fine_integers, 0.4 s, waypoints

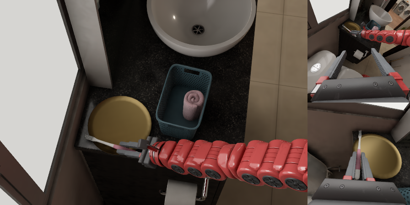R 754 -329 28, 80 -19 -57, -17 -98 9, 13. L 617 -15 261, 15 -81 -57, -79 -44 41, 80. Camera 559 140 1344, 9 -43 -90, -99 -17 -2
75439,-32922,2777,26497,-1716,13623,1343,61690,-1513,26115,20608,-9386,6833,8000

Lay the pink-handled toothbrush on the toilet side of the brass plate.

75471,-32982,2791,26481,-1770,13603,2722,61686,-1501,26115,20603,-9392,6845,8000
